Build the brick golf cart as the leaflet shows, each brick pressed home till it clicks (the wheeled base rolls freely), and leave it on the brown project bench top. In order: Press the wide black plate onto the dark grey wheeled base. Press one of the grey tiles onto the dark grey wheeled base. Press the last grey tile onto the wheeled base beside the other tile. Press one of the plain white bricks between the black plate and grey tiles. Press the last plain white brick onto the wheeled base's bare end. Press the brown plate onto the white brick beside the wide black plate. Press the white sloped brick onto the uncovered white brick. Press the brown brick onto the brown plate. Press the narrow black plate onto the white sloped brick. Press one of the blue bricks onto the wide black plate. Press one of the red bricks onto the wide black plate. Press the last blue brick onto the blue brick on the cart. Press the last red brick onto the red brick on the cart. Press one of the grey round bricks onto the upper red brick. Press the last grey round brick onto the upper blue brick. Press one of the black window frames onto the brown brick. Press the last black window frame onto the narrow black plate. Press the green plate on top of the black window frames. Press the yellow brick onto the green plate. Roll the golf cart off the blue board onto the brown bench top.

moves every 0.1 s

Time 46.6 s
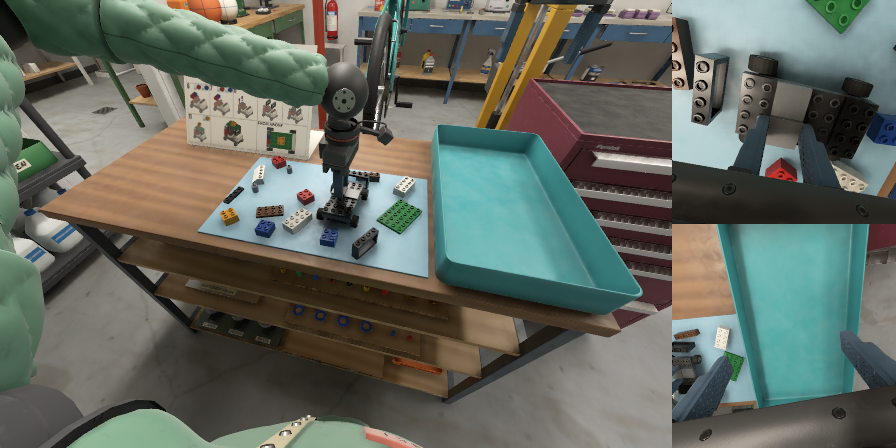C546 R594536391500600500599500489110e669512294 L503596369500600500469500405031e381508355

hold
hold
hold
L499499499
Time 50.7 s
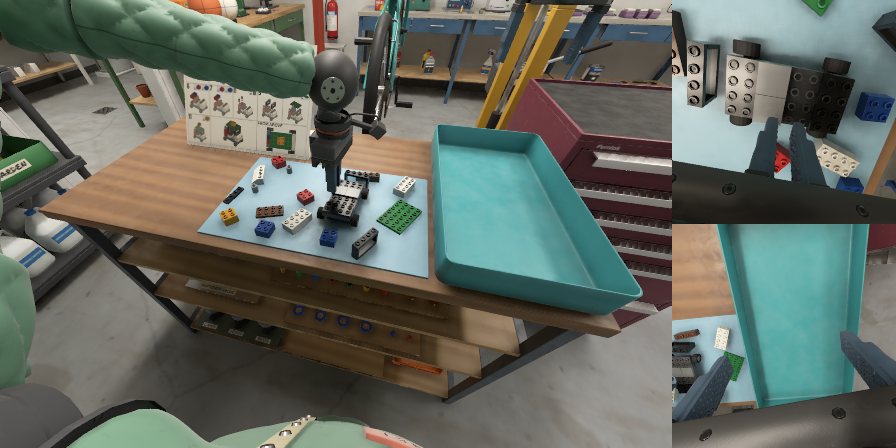C547 R594536390500600500599500489110e669512294 L497591365500600500462500407025e376507351

L463495472500515500540e465504480
L460500469500516500540
L462506471500516500529
L473512479500511501500
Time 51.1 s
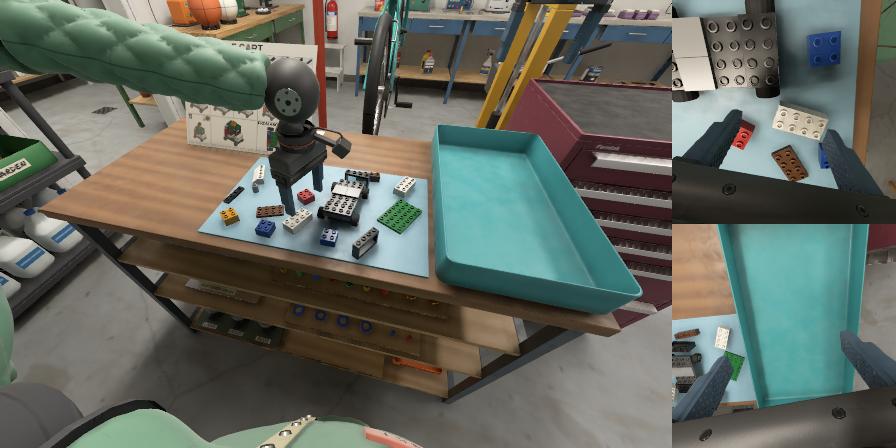C546 R594535391500600500599500489110e669512294 L481593353501600500442501419083e360510342

L482516486500507501500
L492511494
L498504497500501500500
hold
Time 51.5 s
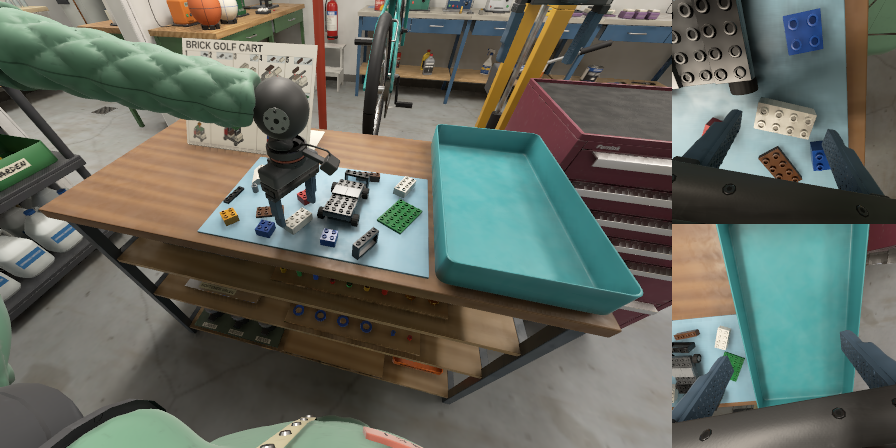C546 R594536391500600500599500488110e669512294 L478597351500600500439500421083e356514340

hold
L498509499e503505504
L498520499500501500500e504510507
L499519499e504511508
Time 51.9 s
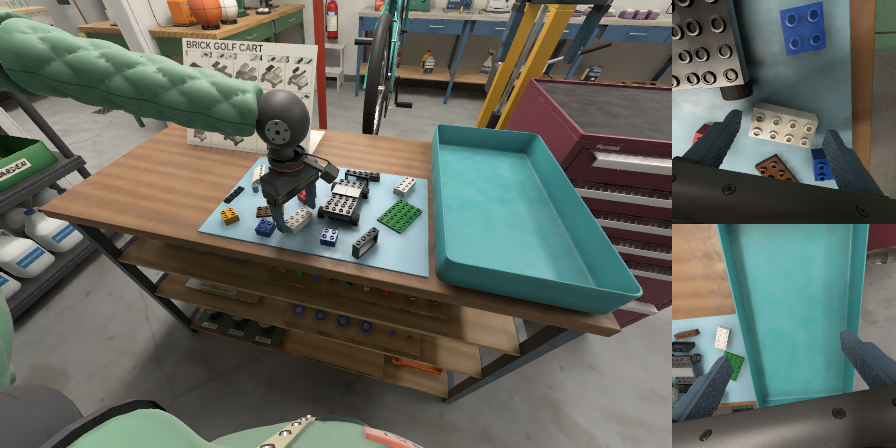C546 R594535391500600500599500488110e669512294 L478601351500600500438500421083e356515341

L500510500500500500460e503508506
L499504499500500500460e501503503
L499501499500500500460e500502502
L499499499500500500460
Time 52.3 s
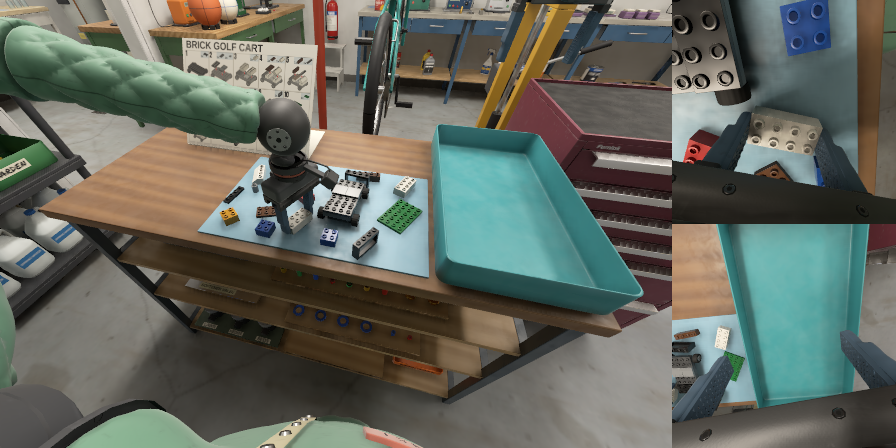C546 R594535391500600500599500489110e669512294 L478604351500600500438500422063e357516342

L500498499500500500490
L500493499500500500490
L500486499500499500490
L502478500500493500500
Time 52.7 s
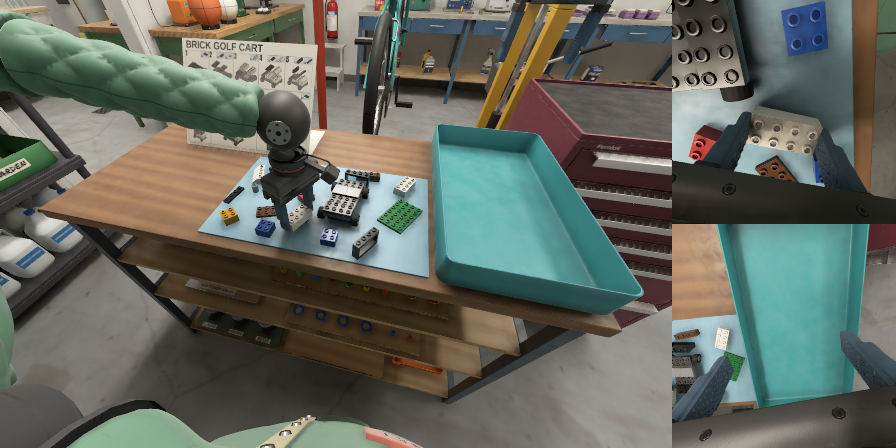C546 R594535391500600500599500489110e669512294 L478600351500600500439500420063e357515341

L506471502500485500500
L512472504500475500500e512482503
L515478505500466500500e518481506
L517486507500462500500e520483508
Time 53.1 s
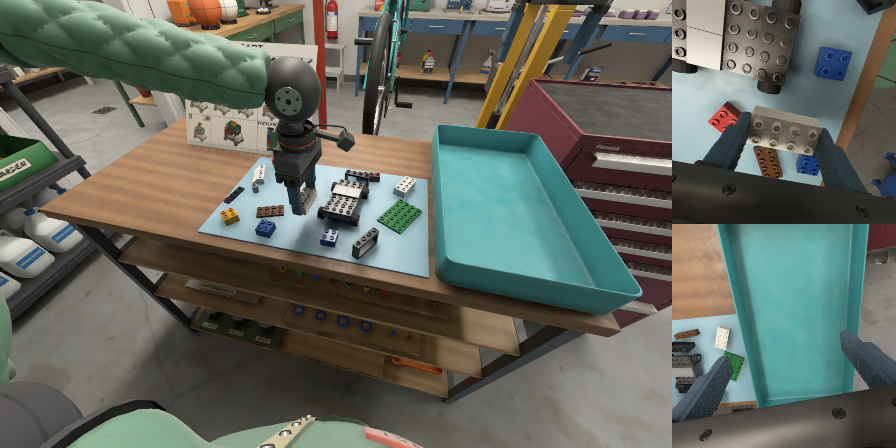C546 R594536391500600500599500488110e669512294 L484590353500600500477500403063e361508341

L517493506500462500500e521488510
L517497506500462499500e521489510
L517498506501461499500e522489510
L516498506501462500500e523488509
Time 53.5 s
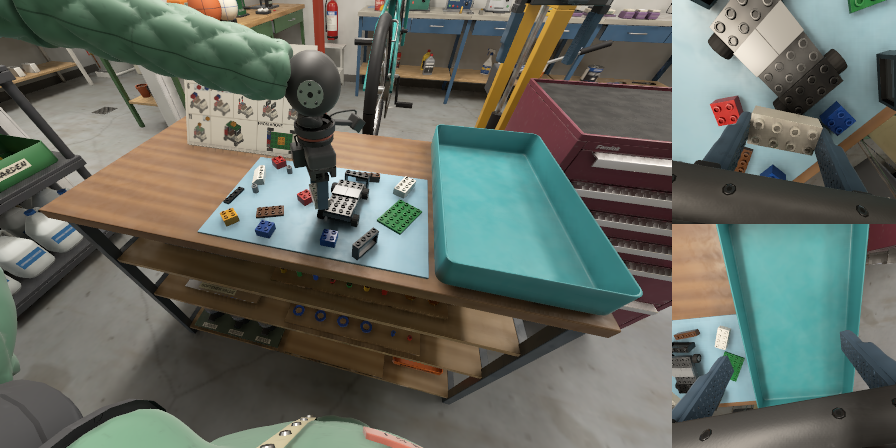C546 R594536391500600500599500489110e669512294 L491590356500600500534500406063e369501344

L516499506500462500500e523490509
L517500506500462500500e524491510
L517501506500462499500e524491509
L516502506500463499500e523491508
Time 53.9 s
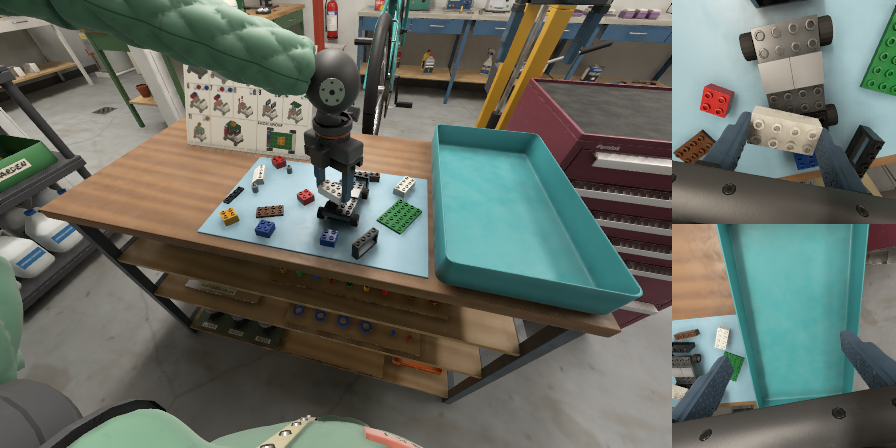C546 R594536391500600500599500488110e669512294 L499590359500600500579500439063e379495347

L514503506500465500500e523492508
L510503504501475500500
L506504502501484500500
L502505500500492499500
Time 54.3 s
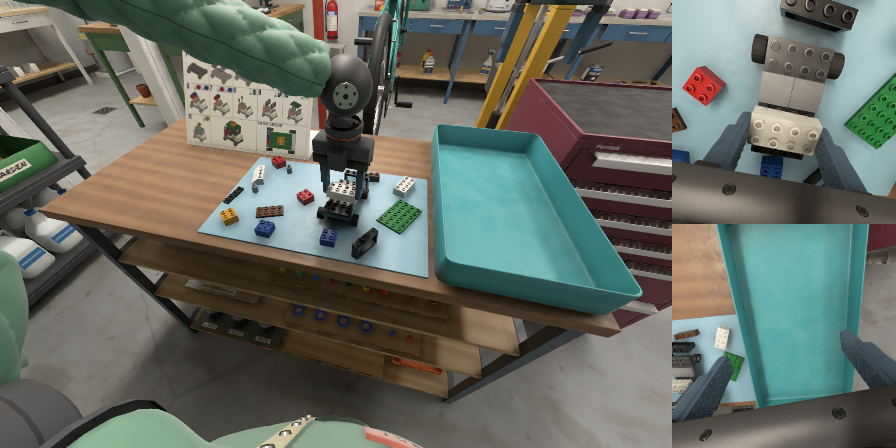C546 R594536391500600500599500489110e669512294 L503592361500600500595500468063e386491348

L500506499
hold
hold
hold
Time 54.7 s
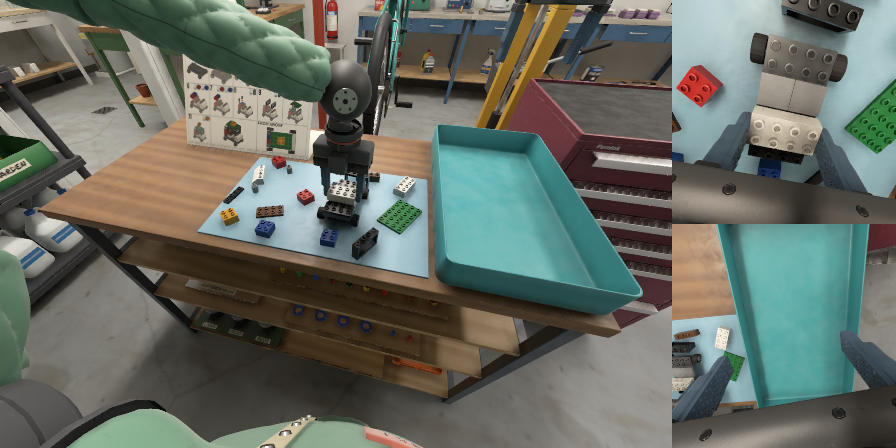C546 R594536391500600500599500489110e669512294 L503594361500600500595500469063e386493349

hold
L499500499
L499501499
L499504499
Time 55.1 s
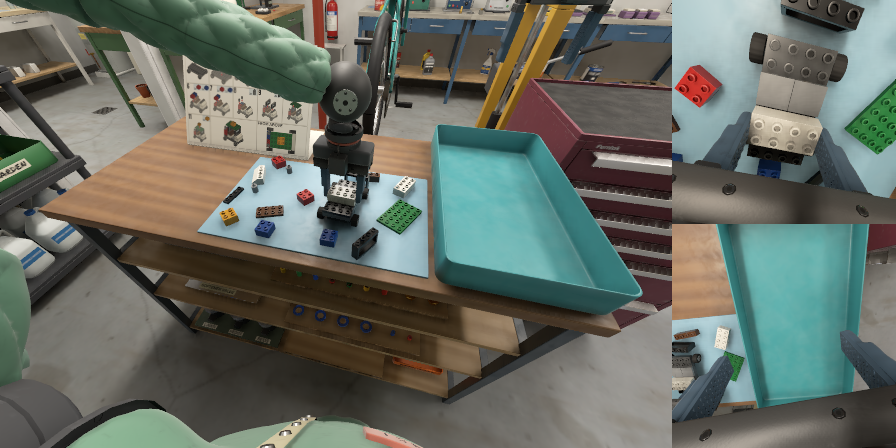C546 R594536391500600500599500489110e669512294 L503595361500600500595500469063e386493349

L499507499
L499510499
L499511499
L499507499e506503504
